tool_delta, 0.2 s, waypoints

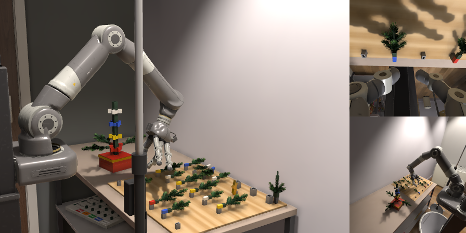R -109 539 1615, -36 86 -35, 59 -8 -80, 26, tips 0 -26 176, 30 121 160, 0 24 178, -30 124 157. Base. Camera 1436, 0 21 98, 100 -1 0

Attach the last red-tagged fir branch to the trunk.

R490548517500499500501t500500500i500504496m500501500r500500500 B500500500
